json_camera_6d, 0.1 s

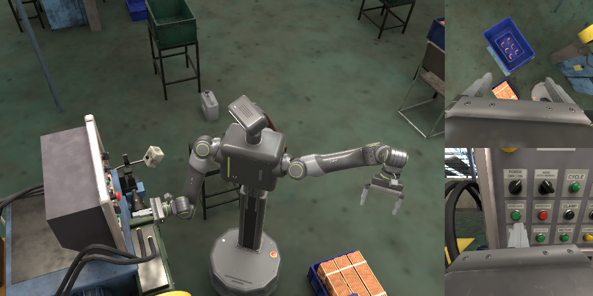R -377 291 1791, -95 16 -28, -30 -76 58, 0. L 598 225 1588, -15 91 40, -94 -26 23, 110. Camera 2949, 0 -67 -74
{"right": {"position": [-0.377, 0.291, 1.791], "rotation": [0.125, -0.629, -0.767, -0.300, -0.761, 0.575], "gripper": 0.000}, "left": {"position": [0.598, 0.225, 1.588], "rotation": [-0.309, 0.337, -0.889, -0.938, -0.260, 0.228], "gripper": 0.110}}

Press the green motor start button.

{"right": {"position": [-0.380, 0.292, 1.781], "rotation": [0.133, -0.664, -0.736, -0.164, -0.747, 0.644], "gripper": 0.001}, "left": {"position": [0.596, 0.223, 1.588], "rotation": [-0.309, 0.336, -0.890, -0.938, -0.260, 0.228], "gripper": 0.110}}
